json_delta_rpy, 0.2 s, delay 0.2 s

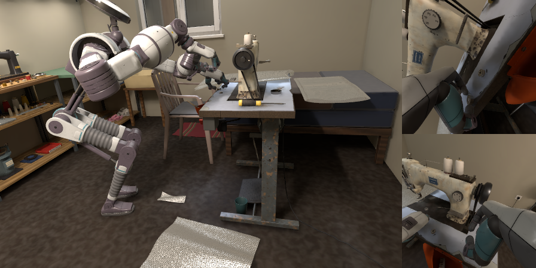R 665 -296 911, 9 33 -94, 96 -28 0, 4, tips 24 41 133, 27 76 135, 9 54 93. L 754 -56 770, 31 47 -83, -92 37 -14, 17, tips 24 -32 134, 25 -84 135, 9 -54 93. Base. Camera 522 -1602 1132, 6 92 -39, 99 -10 -8

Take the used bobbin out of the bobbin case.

{"left": {"position": {"x": 0.4, "y": -1.3, "z": -0.5}, "rotation": {"roll": -5.7, "pitch": 2.1, "yaw": 0.0}}}
